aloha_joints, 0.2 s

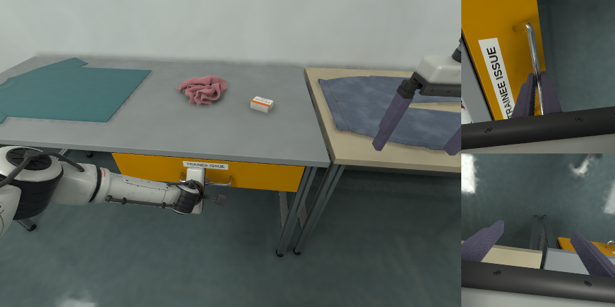R joints 106 48 -95 78 -81 99 -150, 529 -325 371, 0 0 -100, 0 100 0, 128. L joints 72 20 -123 70 15 -42 20, 658 152 41, 74 -1 -67, -67 0 -74, 12. Torso joints 337. Base. Head 6 43. Camera 152 8 666, 73 7 -68, 10 -100 0
[1.264, 0.343, -2.151, 1.226, 0.267, -0.727, 0.349, 0.09, 1.852, 0.835, -1.651, 1.360, -1.413, 1.736, -2.611, 1.00, 0.337, 0.000, 0.000, 0.000, 0.099, 0.750]

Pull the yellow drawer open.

[1.265, 0.350, -2.150, 1.240, 0.262, -0.733, 0.352, 0.00, 1.853, 0.836, -1.651, 1.362, -1.413, 1.736, -2.609, 1.00, 0.337, 0.000, 0.000, 0.000, 0.097, 0.750]
